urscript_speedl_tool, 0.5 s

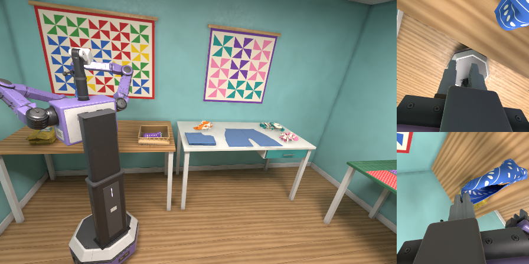R -959 338 1574, -44 76 47, 76 60 -26, 2. L -979 639 1414, -8 98 16, 88 0 48, 24. Base. Camera 881, 4 39 92, 100 -9 0

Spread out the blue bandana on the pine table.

speedl(in_tool([0.000, 0.000, 0.000, 0.00, 0.00, 0.00]), a=5) # right
rq_move(254) # right
speedl(in_tool([0.000, 0.000, 0.000, 0.00, 0.00, 0.00]), a=5) # left
rq_move(189) # left
set_base([0.044, -0.007, -0.621])
